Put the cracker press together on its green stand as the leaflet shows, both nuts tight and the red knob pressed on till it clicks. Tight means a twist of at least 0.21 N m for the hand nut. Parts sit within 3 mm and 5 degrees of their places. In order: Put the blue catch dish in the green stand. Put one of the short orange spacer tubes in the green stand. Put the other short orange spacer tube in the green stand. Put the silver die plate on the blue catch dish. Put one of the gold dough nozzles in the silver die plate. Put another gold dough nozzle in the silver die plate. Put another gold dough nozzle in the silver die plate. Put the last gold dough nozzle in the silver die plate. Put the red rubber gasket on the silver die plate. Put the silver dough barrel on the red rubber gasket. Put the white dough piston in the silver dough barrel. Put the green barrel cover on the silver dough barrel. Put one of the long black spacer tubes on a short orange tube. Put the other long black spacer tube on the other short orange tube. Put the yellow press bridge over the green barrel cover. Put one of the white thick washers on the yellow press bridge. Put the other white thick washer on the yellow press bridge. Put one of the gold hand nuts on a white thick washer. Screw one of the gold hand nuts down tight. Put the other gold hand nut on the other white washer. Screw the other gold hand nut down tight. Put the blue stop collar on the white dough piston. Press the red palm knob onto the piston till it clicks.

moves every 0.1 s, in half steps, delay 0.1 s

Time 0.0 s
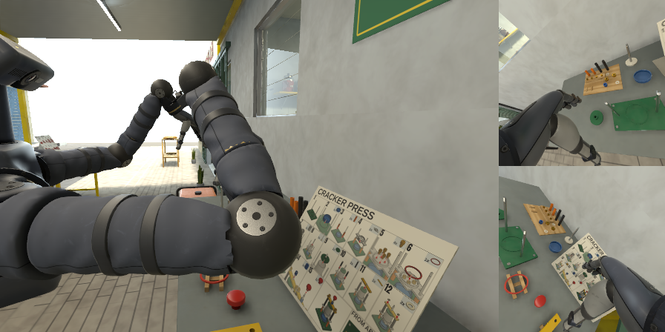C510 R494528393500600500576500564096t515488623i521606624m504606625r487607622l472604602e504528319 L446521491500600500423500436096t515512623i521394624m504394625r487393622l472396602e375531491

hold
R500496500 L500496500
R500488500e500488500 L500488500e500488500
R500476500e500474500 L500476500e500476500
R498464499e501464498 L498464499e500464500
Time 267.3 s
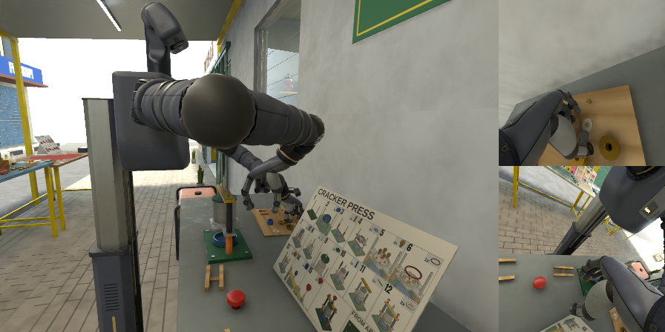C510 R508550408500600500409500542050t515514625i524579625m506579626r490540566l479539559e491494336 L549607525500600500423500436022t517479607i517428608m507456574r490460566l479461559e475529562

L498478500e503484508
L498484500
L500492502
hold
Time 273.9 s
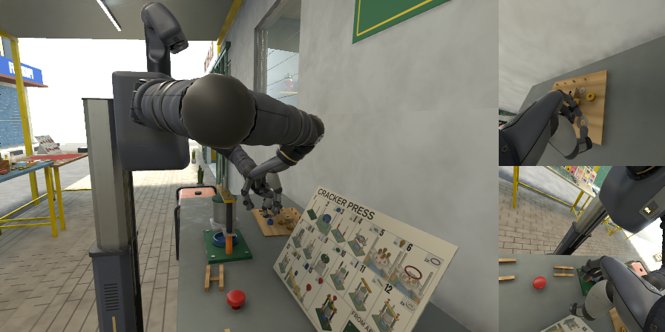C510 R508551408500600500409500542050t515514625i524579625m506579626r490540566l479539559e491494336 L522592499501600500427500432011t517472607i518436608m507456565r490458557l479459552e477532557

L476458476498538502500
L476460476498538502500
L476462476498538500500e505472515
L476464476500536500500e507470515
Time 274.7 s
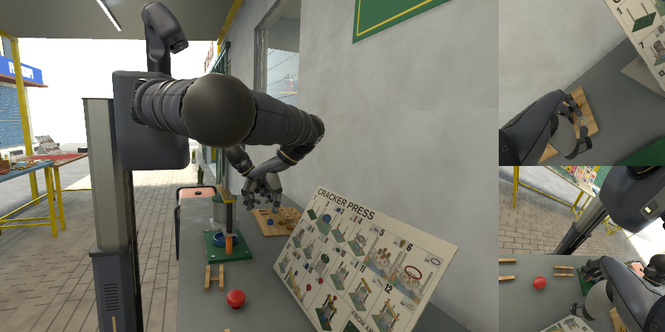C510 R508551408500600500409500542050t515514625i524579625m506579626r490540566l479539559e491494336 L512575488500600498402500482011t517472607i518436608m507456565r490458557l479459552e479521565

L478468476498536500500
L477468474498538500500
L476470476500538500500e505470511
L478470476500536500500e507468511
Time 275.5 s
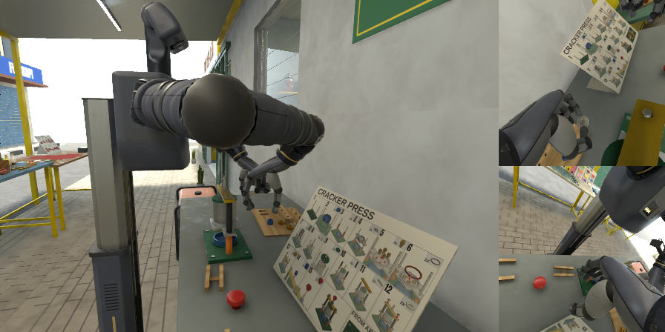C510 R508551408500600500409500542050t515514625i524579625m506579626r490540566l479539559e491494336 L501562476498600498408500539011t517472607i518436608m507456565r490458557l479459552e481509569

L478474476500536500500
L477476474498536500500
L477478474498538502500
L476478476500538502500
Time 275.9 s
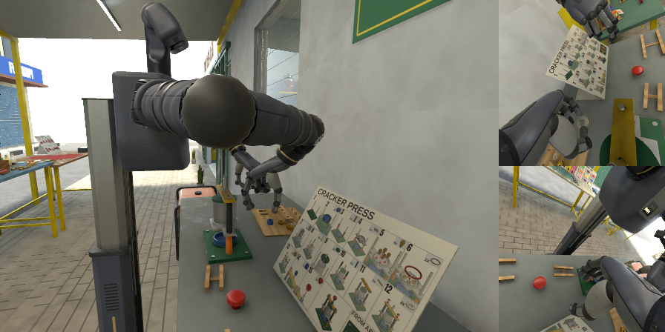C510 R508551408500600500409500542050t515514625i524579625m506579626r490540566l479539559e491494336 L496556471498600498422499563011t517472607i518436608m507456565r490458557l479459552e482504569

L478480476500536502500e513468493
L478482476498536502500e511470491
L476486476498538502500e511476489
L476488476500538502500e516476483
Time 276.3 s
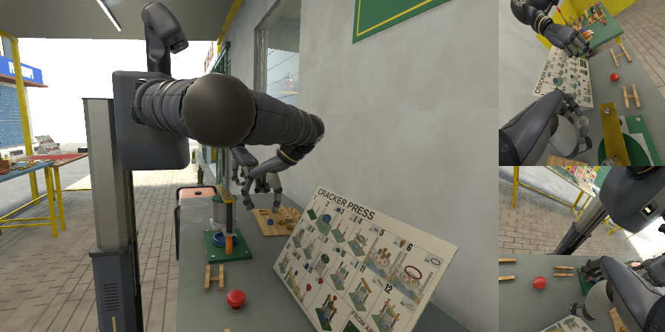C510 R508550408500600500409500542050t515514625i524579625m506579626r490540566l479539559e491494336 L491552465496600498443499582011t517472607i518436608m507456565r490458557l479459552e485497567

Re500498500 L478492476500536500500
L478496476500536500500
L476510476500536502500
L478524478500534502500
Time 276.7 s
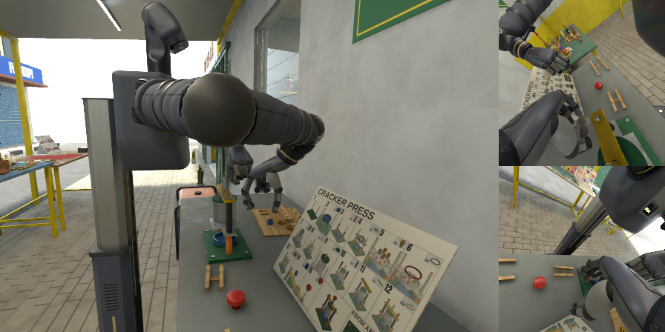C510 R508550408500600500409500542050t515514625i524579625m506579626r490540566l479539559e491494336 L486550460496600500469499595011t517472607i518436608m507456565r490458557l479459552e488492563

L487530485500522502500
L493534493500510500500
L496522500
L498506502498500500500
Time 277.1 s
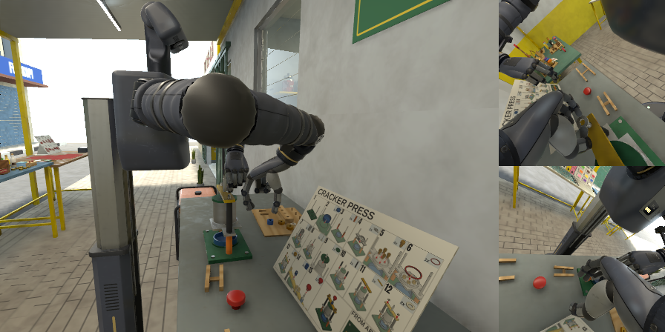C510 R508551408500600500409500542050t515514625i524579625m506579626r490540566l479539559e491494336 L483555456494600501486498599011t517472607i518436608m507456565r490458557l479459552e491495559

hold
hold
hold
hold
L500500500
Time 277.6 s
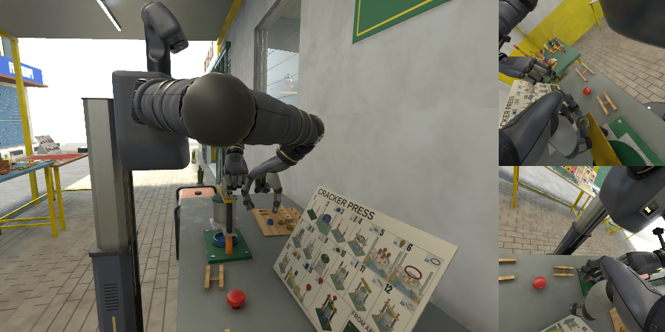C510 R508551408500600500409500542050t515514625i524579625m506579626r490540566l479539559e491494336 L483557456495600500486499599011t517472607i518436608m507456565r490458557l479459552e491496559

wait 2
L500502500501500506500
L500504500503500510500
L500508500
L500514502
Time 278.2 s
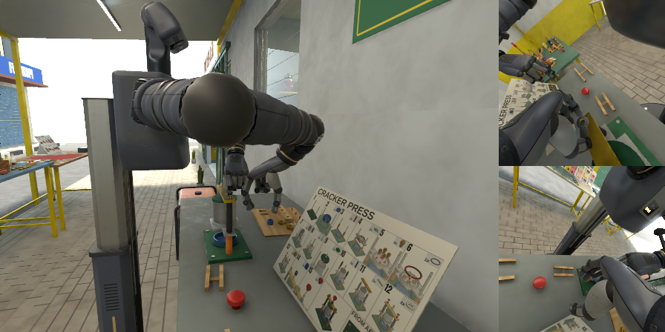C510 R508551408500600500409500542050t515514625i524579625m506579626r490540566l479539559e491494336 L483557456491600501486498599011t517472607i518436608m507456565r490458557l479459552e491496559

L500510502
hold
L500500500
hold
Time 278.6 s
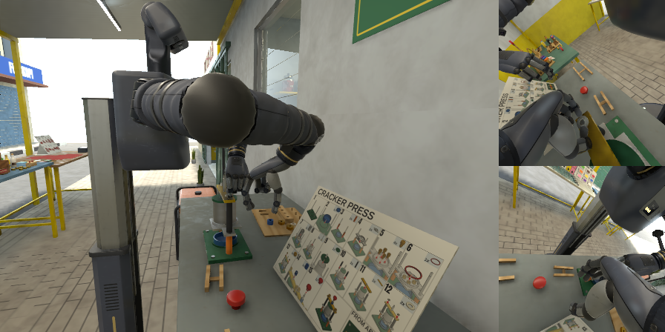C510 R508550408500600500409500542050t515514625i524579625m506579626r490540566l479539559e491494336 L483559457490600501487497599011t517472607i518436608m507456565r490458557l479459552e491497559

hold
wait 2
L498504500
L498508500t499498498i501504498
L500508500t499499500i500501500
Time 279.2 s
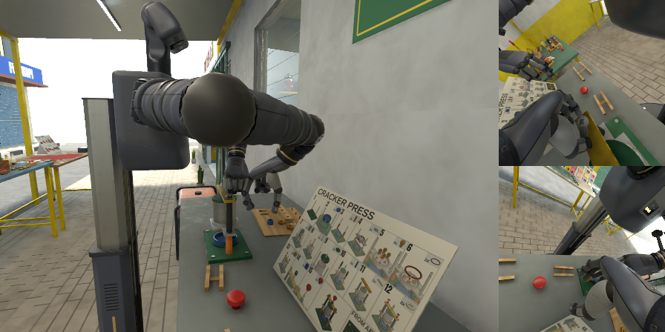C510 R508551408500600500409500542050t515514625i524579625m506579626r490540566l479539559e491494336 L483560456490600501487497599011t517472607i518436608m507456565r490458557l479459552e491498559

Lt500501500i500499500
L500502500t500503500i500498500
Lt500504500i499496500
Lt500506500i499493500m500501504r500500502l500501502
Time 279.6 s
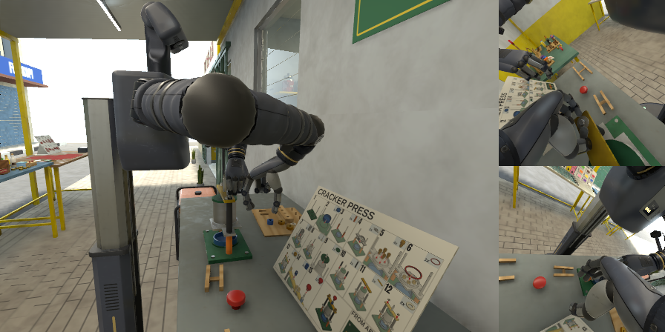C510 R508551408500600500409500542050t515514625i524579625m506579626r490540566l479539559e491494336 L483561456490600501487497599013t517473607i518435608m507456565r490458557l479459552e491498558

Lt500504500m500500506r500500504l500501504
Lm500500506r500501504l500501503
L500498500m500500505r500500504l501502503
L500484502t500500499m500500504r500500502l501502503
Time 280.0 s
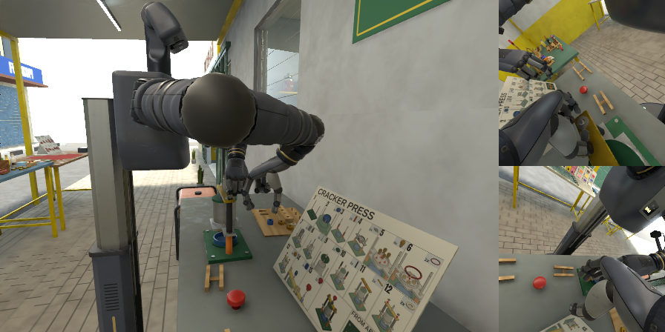C510 R508551408500600500409500542050t515514625i524579625m506579626r490540566l479539559e491494336 L483561456490600501486497599021t517478607i517429608m507456571r490458561l478460555e491499558

L504468504500496500500r500500502
L516462518500486498500r500500502l500500502
L527466531500474498500
L534482538500468496500r500501501
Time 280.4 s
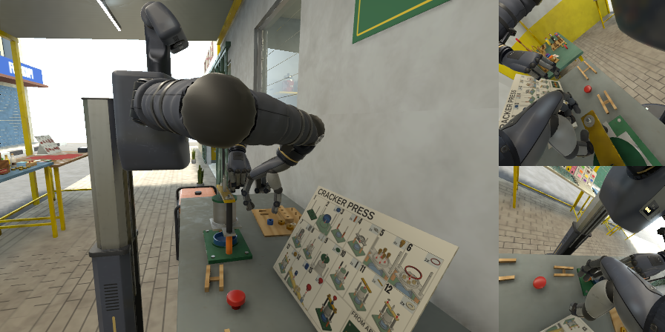C510 R508551408500600500409500542050t515514625i524579625m506579626r490540566l479539559e491494336 L485554459491600501479497598020t517478606i517429608m507456574r490458564l479462558e490495561

L536498540502466496500r500501501l500499501
L538510542502464496500e472506535
L540514542502464496500r500501501e473508531
L540518540502464496500r500501501e475512528
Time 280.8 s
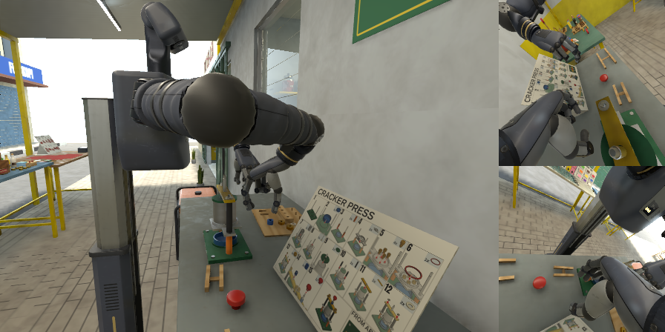C510 R508551408500600500409500542050t515514625i524579625m506579626r490540566l479539559e491494336 L492554467493600500457497590020t517478606i517429608m507456574r490459565l479461559e484495569

L540520540502464496500
L538522542502464496500
L538524542503464494500
L538526542502464496500
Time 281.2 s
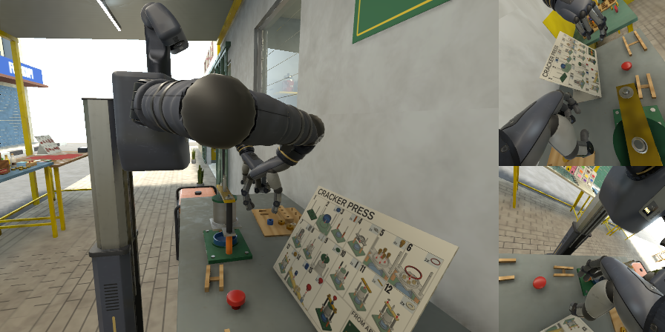C510 R508550408500600500409500542050t515514625i524579625m506579626r490540566l479539559e491494336 L502559477496600500431497572020t517478606i517429608m507456574r490460566l479461559e478498574

L540526540502464496500
L542528540504464496500
L540530540504464496500
L540532542504462496500
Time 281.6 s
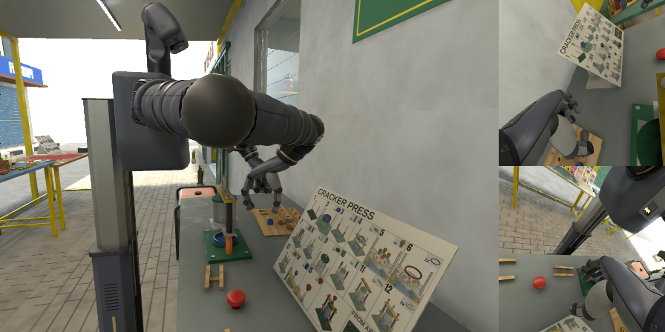C510 R508550408500600500409500542050t515514625i524579625m506579626r490540566l479539559e491494336 L510564485498600501416498554020t517478606i517429608m507456574r490460566l479461559e474504577

L540532542504462496500e496518498
L540532540504464498500
L538534540504464498500
L538534540504464498500
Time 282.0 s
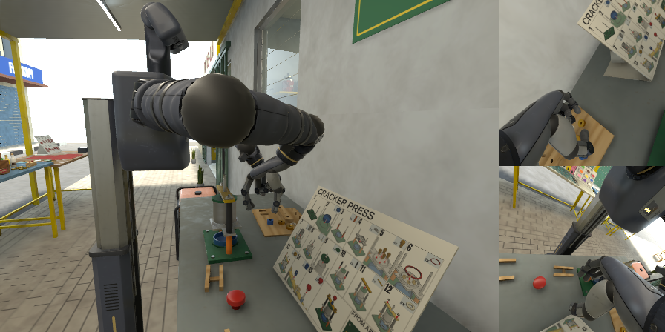C510 R508550408500600500409500542050t515514625i524579625m506579626r490540566l479539559e491494336 L519571495499600503404498527020t517478606i517429608m507456574r490460566l479461559e472508577

L540534540504464498500
L540536540504464498500
L540540540506464499500e510518485
L540540540506464499500e512518481
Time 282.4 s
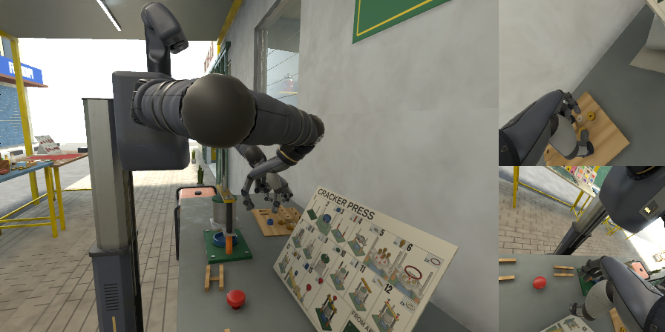C510 R508551408500600500409500542050t515514625i524579625m506579626r490540566l479539559e491494336 L529580505498600506400498496020t517478606i517429608m507456574r490460566l479461559e473513575

L540540540504464498500e512522477
L540542542504464498500
L540544540504464500500
L540546540506464501500
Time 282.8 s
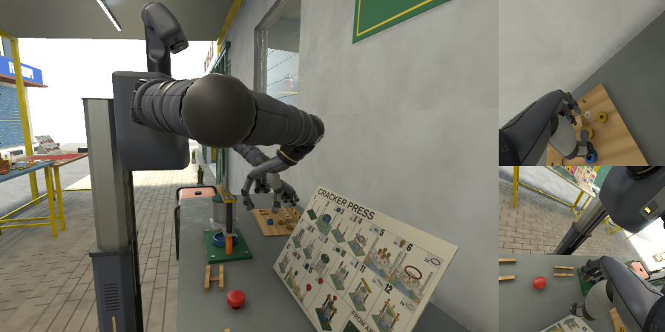C510 R508551408500600500409500542050t515514625i524579625m506579626r490540566l479539559e491494336 L538590515496600509405499469020t517478606i517429608m507456574r490460566l479461559e475518570

L538550538506466501500
L537552536504468500500
L531554531502472500500e516522465
L520548520502482500500
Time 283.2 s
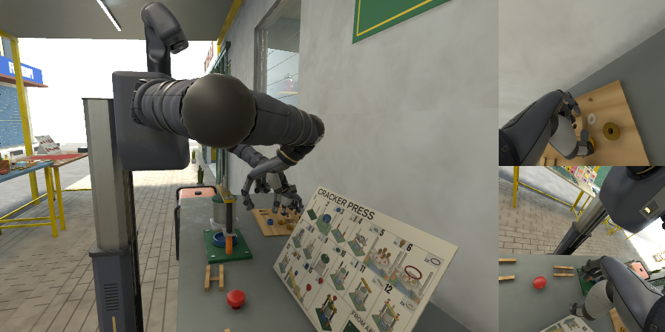C510 R508551408500600500409500542050t515514625i524579625m506579626r490540566l479539559e491494336 L546601523492599510416499445020t517478606i517429608m507456574r490460566l479461559e478524563

L509536511502490500500
L504518504
hold
L498500500
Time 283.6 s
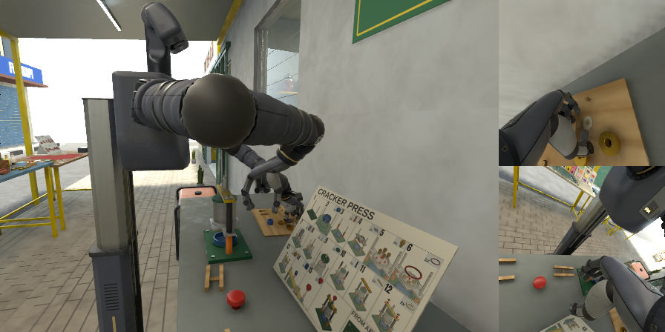C510 R508551408500600500409500542050t515514625i524579625m506579626r490540566l479539559e491494336 L548608525491599511420499440020t517478606i517429608m507456574r490460566l479461559e480527558

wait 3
L500500500
hold
hold
L502510500
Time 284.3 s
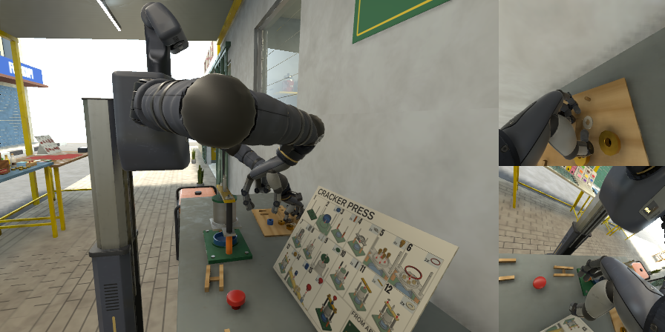C510 R508551408500600500409500542050t515514625i524579625m506579626r490540566l479539559e491494336 L548608525491599511420500440020t517478606i517429608m507456574r490460566l479461559e480528558

L502520498
L500522498
L500520500
L500512500
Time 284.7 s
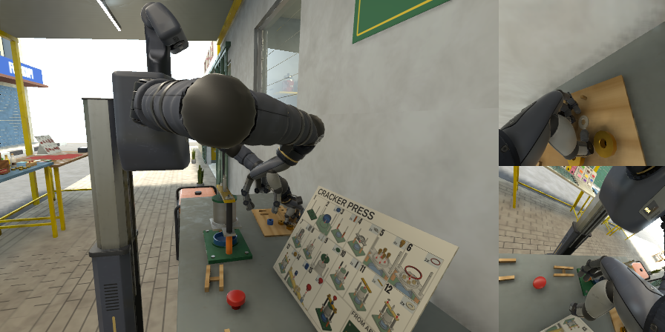C510 R508551408500600500409500542050t515514625i524579625m506579626r490540566l479539559e491494336 L548612525491599511420500440020t517478606i517429608m507456574r490460566l479461559e480529557

hold
L496506502500500500500m499500502
hold
hold
